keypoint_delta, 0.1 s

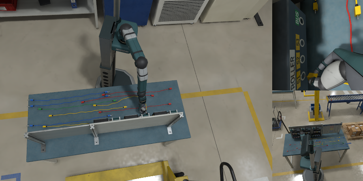R 306 1848 497, 63 33 -70, -48 88 -1, 2, tips 17 35 124, 16 59 125, 7 45 62. Base. Camera 2802, 10 92 37, 99 -11 0

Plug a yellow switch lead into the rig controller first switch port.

R501499490499506502503498502t502516495i502484494m500500500 B500500500
